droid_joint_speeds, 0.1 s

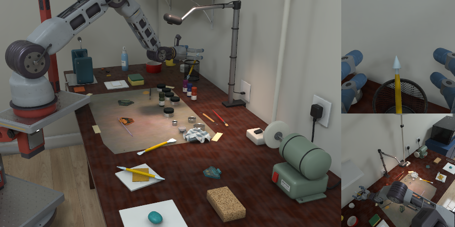R joints -68 56 90 -2 -48 91, 615 806 144, 34 93 -15, 94 -34 1, 92, tips 18 -54 146, 18 54 147, -18 54 146, -18 -54 147. Torso joints 349. Base. Camera 1383 -991 648, -41 82 -40, 89 45 0

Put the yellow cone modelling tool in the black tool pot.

[0.00, -0.64, 0.64, -0.03, 0.55, 0.07, 0.27, 0.000, 0.000, 0.000, 0.000, 0.000, 0.000, 0.000, 0.000, 0.000, 0.000, 0.000, 0.000, 0.000, 0.000, 0.000, 0.00]
